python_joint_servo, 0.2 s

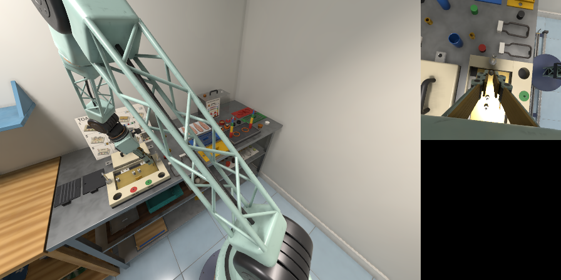R joints -19 42 106 -26 41 130, 745 138 89, 0 -30 -95, -100 1 0, 15. Torso joints 154. Base. Camera 49 161 743, 63 -44 -64, -57 -82 0
arm.servo_j([-0.324, 0.731, 1.851, -0.452, 0.716, 2.270])
arm.gripper.move(0.015)
torso.move(0.154)
base.move(0.000, 0.000, 0.000)

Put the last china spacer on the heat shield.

arm.servo_j([-0.325, 0.742, 1.853, -0.460, 0.702, 2.279])
arm.gripper.move(0.011)
